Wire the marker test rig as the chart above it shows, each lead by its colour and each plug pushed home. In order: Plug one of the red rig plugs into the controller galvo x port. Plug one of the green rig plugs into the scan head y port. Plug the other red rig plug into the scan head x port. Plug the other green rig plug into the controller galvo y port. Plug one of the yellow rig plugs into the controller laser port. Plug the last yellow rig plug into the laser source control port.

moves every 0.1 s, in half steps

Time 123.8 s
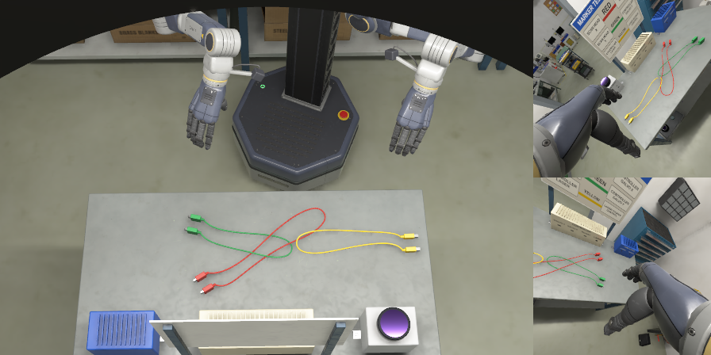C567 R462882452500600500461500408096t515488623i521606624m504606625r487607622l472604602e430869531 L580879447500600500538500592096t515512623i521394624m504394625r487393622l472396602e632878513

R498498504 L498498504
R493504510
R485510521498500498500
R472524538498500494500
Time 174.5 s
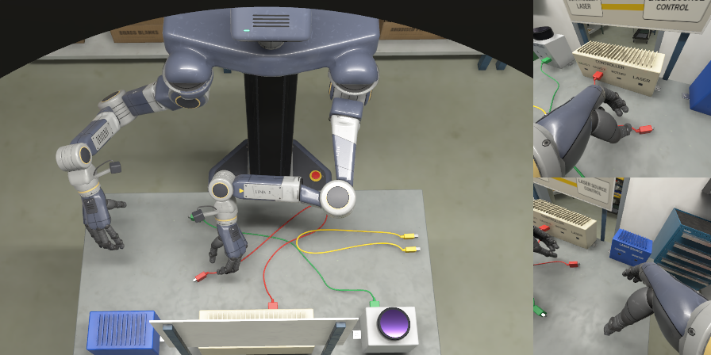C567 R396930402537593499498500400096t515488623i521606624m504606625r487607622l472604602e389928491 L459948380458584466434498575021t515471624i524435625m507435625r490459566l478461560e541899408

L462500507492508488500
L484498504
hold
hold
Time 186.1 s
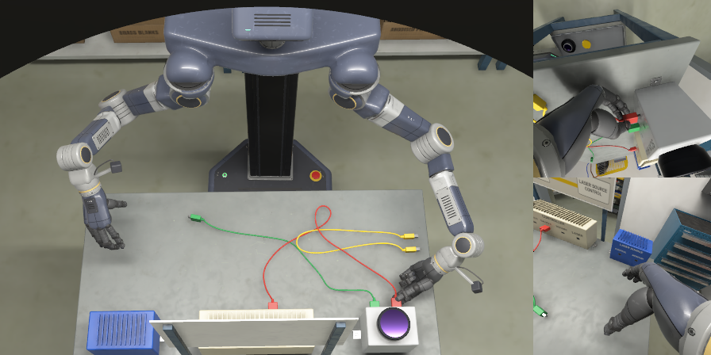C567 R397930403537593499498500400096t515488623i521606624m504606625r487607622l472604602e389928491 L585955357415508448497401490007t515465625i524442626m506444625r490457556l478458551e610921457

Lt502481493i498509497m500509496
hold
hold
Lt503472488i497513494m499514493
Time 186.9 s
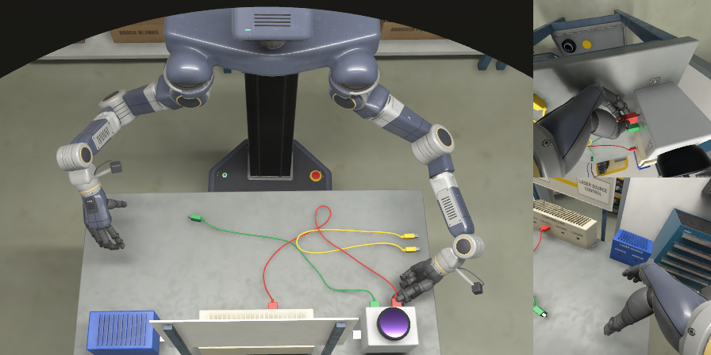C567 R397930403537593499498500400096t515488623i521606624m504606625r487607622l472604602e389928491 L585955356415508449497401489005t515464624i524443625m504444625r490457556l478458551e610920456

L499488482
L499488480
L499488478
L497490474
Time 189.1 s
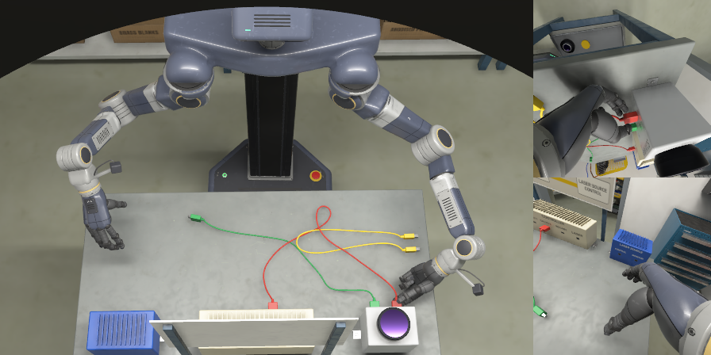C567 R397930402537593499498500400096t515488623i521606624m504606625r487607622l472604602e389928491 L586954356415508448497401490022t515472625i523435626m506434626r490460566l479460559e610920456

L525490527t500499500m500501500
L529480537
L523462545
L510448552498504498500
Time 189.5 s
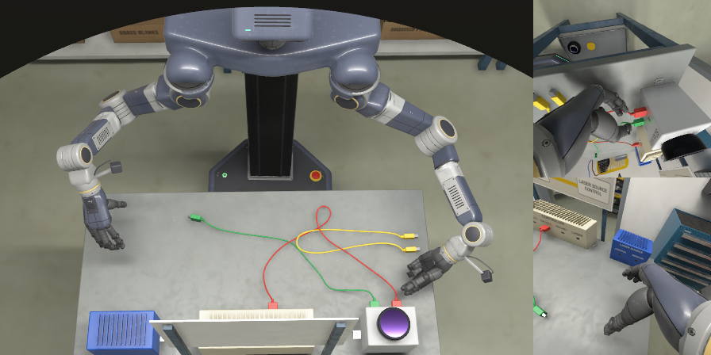C567 R397930402537593499498500400096t515488623i521606624m504606625r487607622l472604602e389928491 L591948364415508448497401490021t515471625i523435625m506435626r490460566l479460559e613919463

L484450551492508494500
L459460543488512490500
L437480536484518487500e499510534
L423494532479522483500e495514528
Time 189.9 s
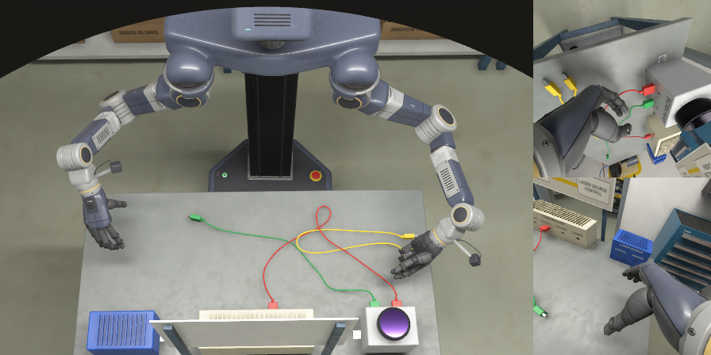C567 R397930403537593499498500400096t515488623i521606624m504606625r487607622l472604602e389928491 L581942373411511457487401501021t515471625i523435625m506435626r490460566l479460559e614921472

L417502531475524481500e489522522
L417502529475524481500e487522518
L417502529475524481500e486520512
L417502531477524481500e488518510
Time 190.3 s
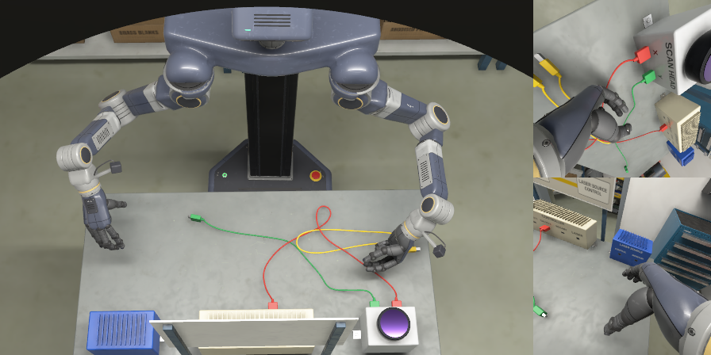C567 R397930402537593500498500400096t515488623i521606624m504606625r487607622l472604602e389928491 L562943379406519471474406523021t515471625i523435625m506435626r490460566l479460559e611925477

L417502531477524483500e488516506
L417502531475524483500e488512502
L417502531475524481500e490510498
L417500531477524481500e492508490
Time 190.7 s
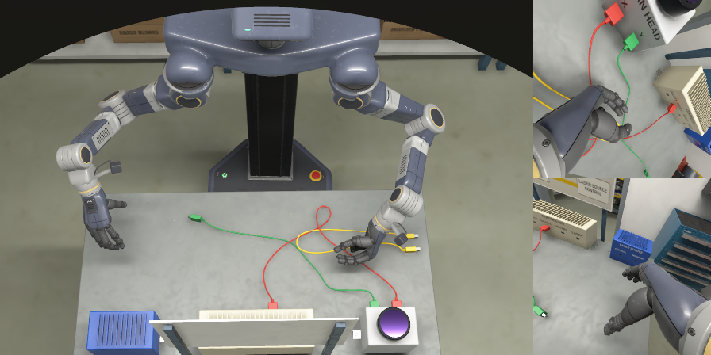C567 R397930402537593499498500400096t515488623i521606624m504606625r487607622l472604602e389928491 L543944386406529484467416544021t515471625i523435625m506435626r490460566l479460559e608928478

L415500529477524481500e494508484
L415502529475524481500e493506478
L415502531475522483500e491506474
L415502531477522483500
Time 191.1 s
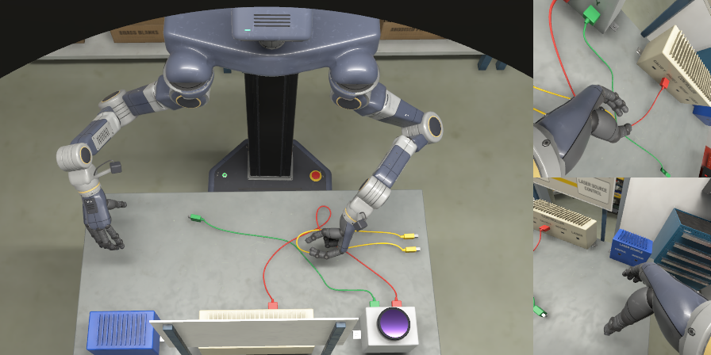C567 R397930402537593499498500400096t515488623i521606624m504606625r487607622l472604602e389928491 L524945392409540495466431564021t515471625i523435625m506435626r490460566l479460559e607930474

L417500531477524481500
L417500531475524481500
L415502531475524481500
L415502533477522481500e470506435
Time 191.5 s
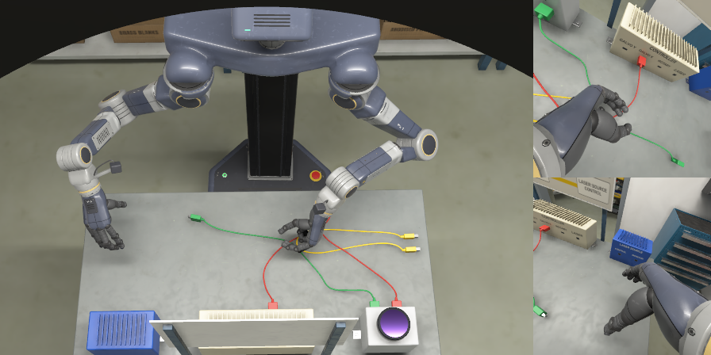C567 R397930402537593499498500400096t515488623i521606624m504606625r487607622l472604602e389928491 L505946399416554503470449581021t515471625i523435625m506435626r490460566l479460559e602932463

L415500533477522481500e462504429
L415500531475524483500e452506427
L415502531475524483500e444504426
L415502533477522481500e434500422
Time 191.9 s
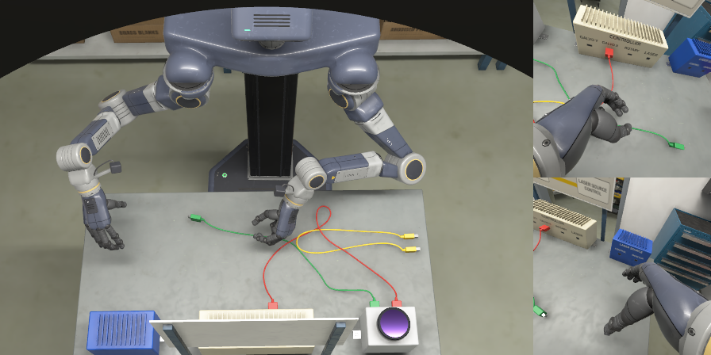C567 R397930402537593499498500400096t515488623i521606624m504606625r487607622l472604602e389928491 L486947405425566506480468593021t515471625i523435625m506435626r490460566l479460559e593933446

L415500533477522481500e424496424
L415500533475524483500e418492431
L415500533475524483500e412486435
L415502533475522483500e406480439
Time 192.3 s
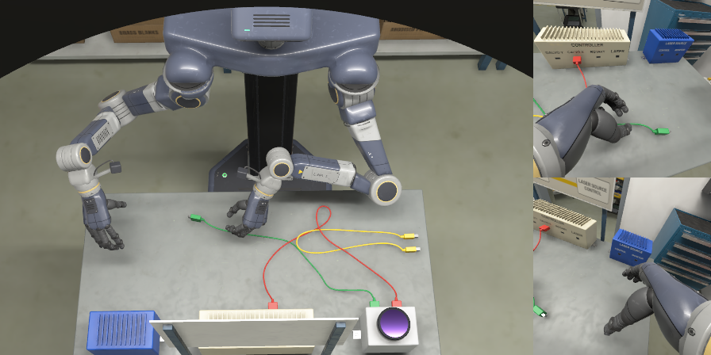C567 R397930402537593499498500400096t515488623i521606624m504606625r487607622l472604602e389928491 L468947412437578506493487599021t515471625i523435625m506435626r490460566l479460559e575931430

L419502533477522483500e404476449
L425502530479522483500e411474461
L445500524484516489500e431478474
L465498517490510494500
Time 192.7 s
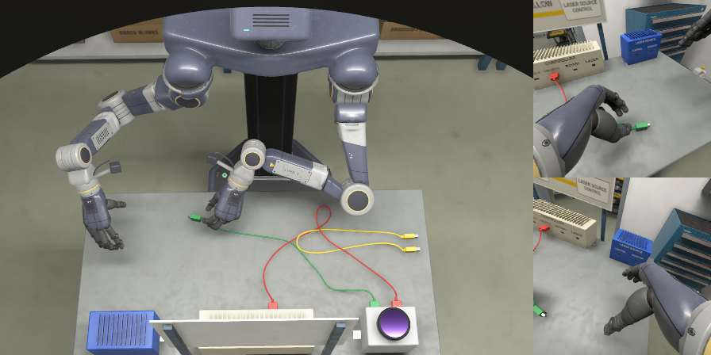C567 R396931402537593499498500400096t515488623i521606624m504606625r487607622l472604602e389928491 L453948417447585503506501600021t515471625i523435625m506435626r490460566l479460559e556925421

L484498510
L498498504498502500500
hold
hold
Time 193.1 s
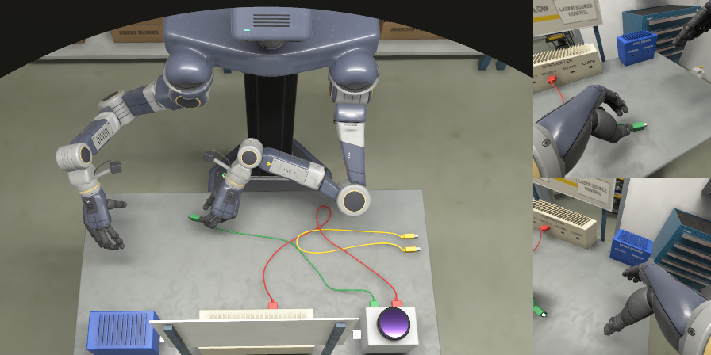C567 R397930402537593499498500400096t515488623i521606624m504606625r487607622l472604602e389928491 L452948417448585502508502600021t515471625i523435625m506435626r490460566l479460559e553925420

hold
hold
hold
L504500502
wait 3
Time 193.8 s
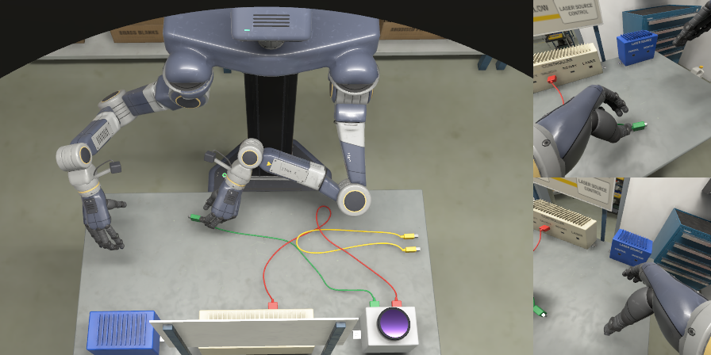C567 R397930402537593499498500400096t515488623i521606624m504606625r487607622l472604602e389928491 L452948417447585502508502600021t515471625i523435625m506435626r490460566l479460559e554925420

L498510502t500501500i500499500m500499500
L492522504
L488534506m500499500
L486542506t500501500
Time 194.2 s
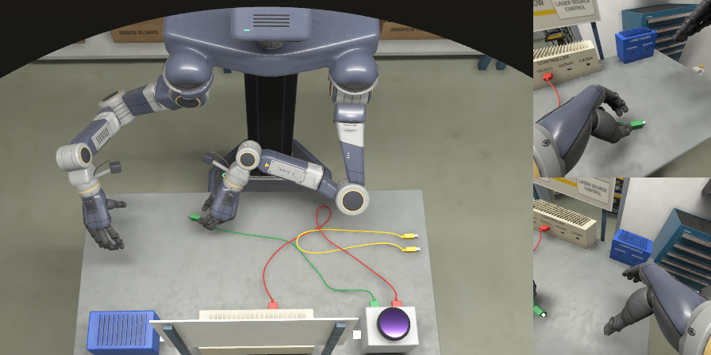C567 R397930402537593499498500400096t515488623i521606624m504606625r487607622l472604602e389928491 L450953418447585502508502600023t515472625i523434625m506434626r490460566l479460559e553927421

L488540506e490508506
L490534506
L494524502500500500500
L496516502
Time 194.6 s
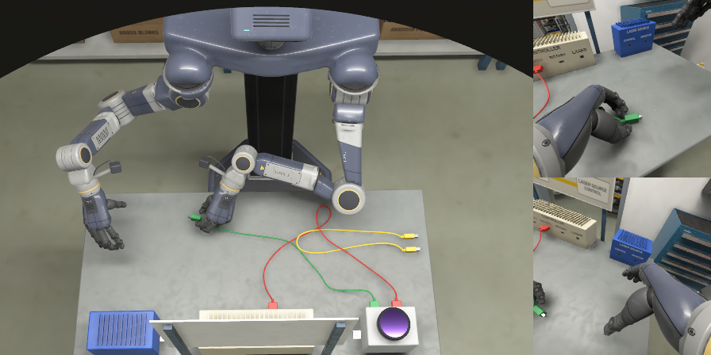C567 R397930402537593499498500400096t515488623i521606624m504606625r487607622l472604602e389928491 L448961419448585502508502600023t515473625i523434625m506434626r490460566l479460559e551929423

hold
L502502502
hold
hold
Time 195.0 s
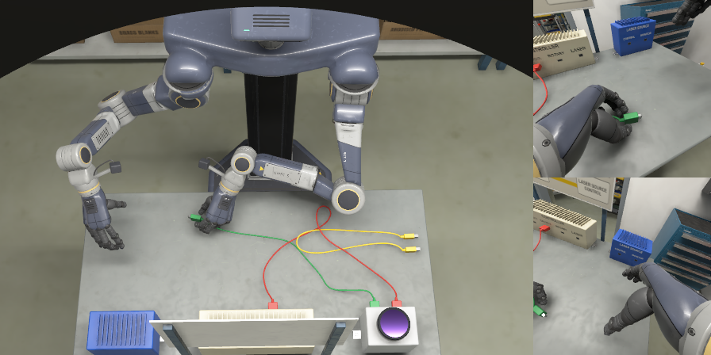C567 R397930402537593499498500400096t515488623i521606624m504606625r487607622l472604602e389928491 L447962419448585502508502600023t515473625i523434625m506434626r490460566l479460559e551929423

hold
Lt500494500i500505500m500506500
L500498502
Lt500495500i500505500m500506500
Lt500495500i500505500m500506500
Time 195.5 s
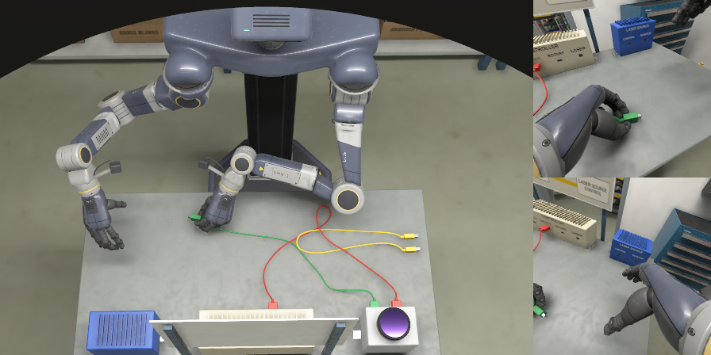C567 R397930402537593499498500400096t515488623i521606624m504606625r487607622l472604602e389928491 L447962419448585502508502600011t515467625i523440625m506441626r490460566l479460559e551929423

Lt500495500i500505500m500506500
L502498502t500499500i500505500m500504500
Lt500495498i500502499m500503498
Lt501486495i499507497m499508496r500500498l500500498
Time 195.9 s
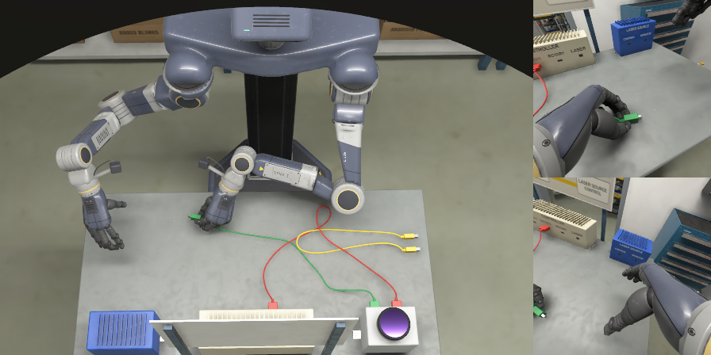C567 R397930402537593499498500400096t515488623i521606624m504606625r487607622l472604602e389928491 L447962419448585502508502600008t515467625i524443626m507444626r490460566l479460559e551929423

Lt502479493i498509496m499510495r500500497
Lt502479493r500500497l501500497
Lr500500497
Lr500500497l501499498
Lr500500497l500500498
hold
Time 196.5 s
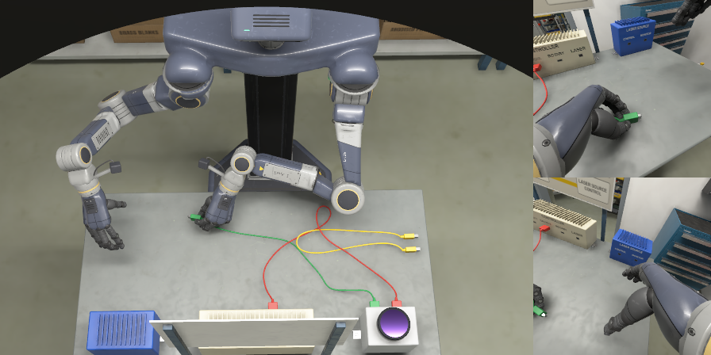C567 R397930402537593499498500400096t515488623i521606624m504606625r487607622l472604602e389928491 L447962419448585502508502600006t515465625i523443625m506444626r490460560l479460554e551929423

Lr500499497l500500498
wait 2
Lr500499498l500499498
L502492502
L502482502
